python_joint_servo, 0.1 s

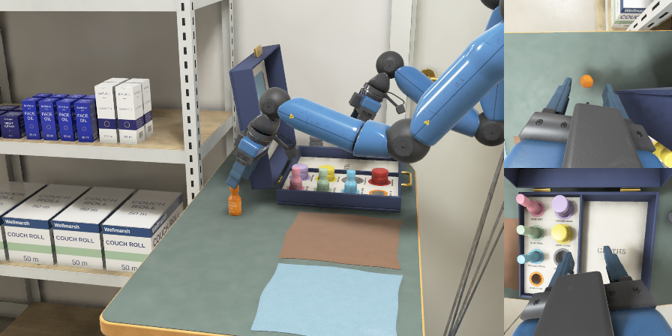R joints 6 -8 134 9 -100 -15, 445 -219 137, 45 11 -88, 22 -97 0, 58. L joints -13 30 77 0 -80 1, 694 79 101, 44 -9 -89, -21 -98 0, 61. Torso joints 717. Base. Camera 310 1544 661, 22 -92 -33, -97 -23 -2
right.servo_j([0.104, -0.137, 2.343, 0.157, -1.742, -0.267])
right.gripper.move(0.058)
left.servo_j([-0.221, 0.526, 1.336, -0.006, -1.399, 0.010])
left.gripper.move(0.061)
torso.move(0.717)
base.move(0.000, 0.000, 0.000)

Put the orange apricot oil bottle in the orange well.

right.servo_j([0.238, -0.093, 2.301, 0.195, -1.752, -0.331])
left.servo_j([-0.222, 0.528, 1.318, -0.008, -1.379, 0.010])
left.gripper.move(0.059)
